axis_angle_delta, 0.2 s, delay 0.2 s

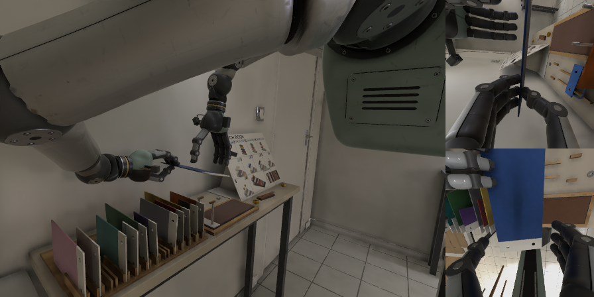R 485 1 1036, -2 17 -98, 3 -98 -17, 108, tips 0 -64 145, 23 62 146, 0 62 147, -23 63 147. L 602 57 1006, 2 -99 -10, 0 10 -99, 0, tips 0 10 144, 23 -6 146, 0 -5 146, -23 -5 145. Base. Camera 28 496 1166, 63 -77 -14, -77 -64 5

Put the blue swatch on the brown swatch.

right position: 0.0 0.0 -0.4; rotation: 1.00 0.00 -0.04 0.8; gripper: 10.8; thumb: 0.0 0.0 0.1; index: 0.0 0.0 0.1; middle: 0.0 0.1 0.1; ring: 0.0 0.0 0.0
left position: 0.0 0.0 0.0; thumb: 0.0 -2.0 -1.1; index: 0.0 1.0 -0.5; middle: 0.0 1.4 -0.7; ring: 0.0 0.9 -0.4
base: 0.0 0.0 0.0
